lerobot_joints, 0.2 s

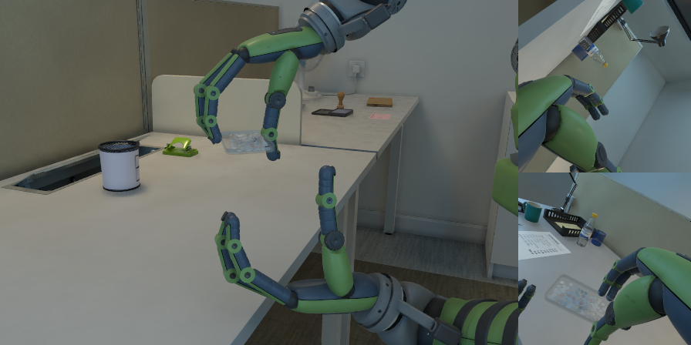R joints -69 44 -74 129 -18 -19 45, 623 -195 208, 31 2 -95, 93 -21 30, 60, tips 15 5 147, 23 79 144, 6 79 144. L joints 19 98 39 99 -54 -93 109, 633 -74 168, 35 -22 91, -92 12 38, 95, tips 15 14 145, 23 -96 144, 6 -96 144. Torso joints 418. Camera 842 361 340, -37 -88 -28, -92 39 0
{"right_j1.pos": -69.3, "right_j2.pos": 44.1, "right_j3.pos": -73.7, "right_j4.pos": 129.3, "right_j5.pos": -17.6, "right_j6.pos": -18.8, "right_j7.pos": 45.5, "right_grip.pos": 50, "right_thumb_x.pos": 14.8, "right_thumb_y.pos": 4.8, "right_thumb_z.pos": 146.7, "right_index_x.pos": 22.8, "right_index_y.pos": 79.4, "right_index_z.pos": 144.0, "right_middle_x.pos": 6.4, "right_middle_y.pos": 79.4, "right_middle_z.pos": 144.1, "left_j1.pos": 18.6, "left_j2.pos": 98.5, "left_j3.pos": 39.5, "left_j4.pos": 99.4, "left_j5.pos": -53.8, "left_j6.pos": -93.4, "left_j7.pos": 108.8, "left_grip.pos": 80, "left_thumb_x.pos": 15.0, "left_thumb_y.pos": 13.8, "left_thumb_z.pos": 145.0, "left_index_x.pos": 23.1, "left_index_y.pos": -95.6, "left_index_z.pos": 143.8, "left_middle_x.pos": 5.8, "left_middle_y.pos": -95.9, "left_middle_z.pos": 143.6, "t1.pos": 418.1}

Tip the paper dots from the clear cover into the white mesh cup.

{"right_j1.pos": -66.5, "right_j2.pos": 45.4, "right_j3.pos": -76.2, "right_j4.pos": 129.3, "right_j5.pos": -14.8, "right_j6.pos": -18.1, "right_j7.pos": 46.0, "right_grip.pos": 38, "right_thumb_x.pos": 15.4, "right_thumb_y.pos": 18.0, "right_thumb_z.pos": 148.1, "right_index_x.pos": 21.8, "right_index_y.pos": 67.0, "right_index_z.pos": 141.8, "right_middle_x.pos": 6.3, "right_middle_y.pos": 73.2, "right_middle_z.pos": 142.6, "left_j1.pos": 24.6, "left_j2.pos": 94.4, "left_j3.pos": 36.7, "left_j4.pos": 104.1, "left_j5.pos": -56.2, "left_j6.pos": -93.5, "left_j7.pos": 111.4, "left_grip.pos": 83, "left_thumb_x.pos": 15.0, "left_thumb_y.pos": 15.8, "left_thumb_z.pos": 143.3, "left_index_x.pos": 23.1, "left_index_y.pos": -97.0, "left_index_z.pos": 143.7, "left_middle_x.pos": 5.8, "left_middle_y.pos": -97.1, "left_middle_z.pos": 143.6, "t1.pos": 418.1}
